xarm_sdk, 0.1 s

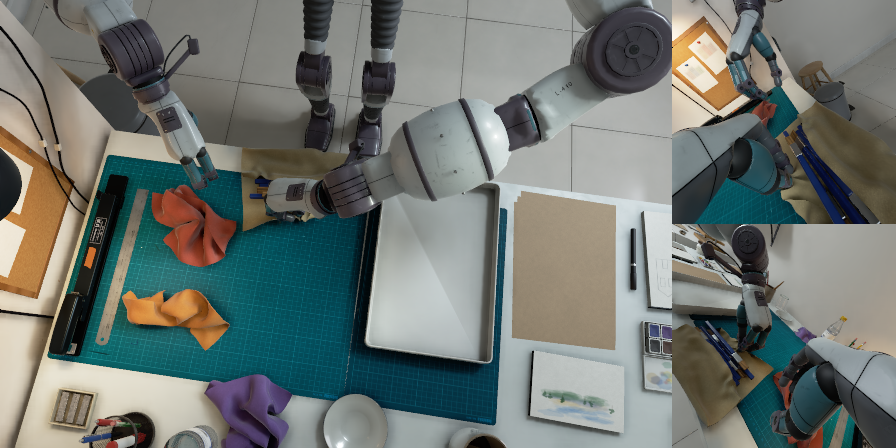R 551 -238 103, 7 9 -99, 87 49 11, 40, tips 21 27 153, 30 88 154, 6 88 154. L 603 -49 31, 1 -2 -100, -2 100 -2, 0, tips 21 -51 154, 30 -66 156, 6 -64 154. Base. Camera 924 78 1038, -29 -3 -96, -14 99 1
right.set_servo_cartesian([551.1, -238.0, 103.4, 173.8, -2.7, 119.7])
right.set_gripper_position(289)
right.move_thumb(21.4, 27.2, 153.3)
right.move_index(30.0, 88.1, 154.4)
right.move_middle(5.7, 88.0, 154.4)
left.set_servo_cartesian([602.5, -49.2, 30.8, -178.8, 0.4, -178.9])
left.set_gripper_position(0)
left.move_thumb(21.4, -50.6, 154.1)
left.move_index(30.0, -65.5, 155.5)
left.move_middle(6.2, -63.9, 154.1)
base.move(0.0, 0.0, 0.0)

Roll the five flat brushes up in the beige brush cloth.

right.set_servo_cartesian([551.2, -237.9, 103.1, 173.8, -2.7, 119.6])
right.set_gripper_position(288)
right.move_thumb(21.4, 27.4, 153.3)
right.move_index(30.1, 88.2, 154.3)
right.move_middle(6.2, 87.7, 154.4)
left.set_servo_cartesian([610.5, -48.2, 32.5, -178.0, 0.2, -178.7])
left.move_thumb(22.1, -66.1, 148.7)
left.move_index(29.6, -54.0, 151.3)
left.move_middle(6.5, -59.8, 152.1)
base.move(0.1, 0.1, 0.0)
